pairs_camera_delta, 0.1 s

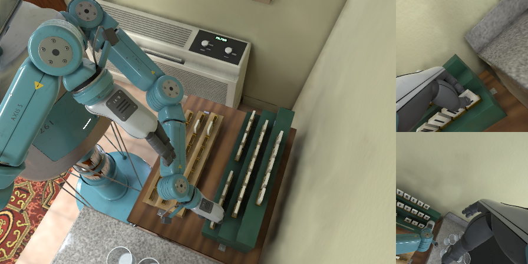R -99 14 568, 2 45 89, 80 53 -28, 96, tips 15 -12 123, 21 106 124, 4 106 125. L 50 283 975, 13 48 87, -94 -21 26, 0, tips 15 -36 125, 16 -58 126, 7 -45 63. Base. Camera 1148, -2 -45 -89

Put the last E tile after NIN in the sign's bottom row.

R: position x=+0 y=+0 z=+0 | L: position x=+0 y=-1 z=-3 grip=+2 thumb thumb_x=+0 thumb_y=+1 thumb_z=+0 index index_x=+0 index_y=-2 index_z=+0 middle middle_x=+0 middle_y=+0 middle_z=+0 | base forward=+0 left=+0 turn_left=+0.0
